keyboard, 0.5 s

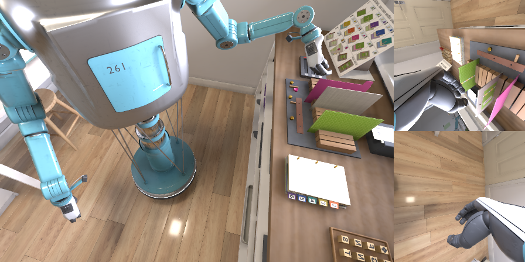R -534 845 161, -45 84 31, 27 46 -84, 40, tips 15 19 125, 21 74 125, 4 75 126. L 516 475 607, 83 55 -5, 22 -25 94, 12, tips 15 -33 124, 21 -60 125, 5 -61 126. Base. Camera 1464, 0 84 55, 100 0 0

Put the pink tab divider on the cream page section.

L> d50 f46 w28 k13 j2
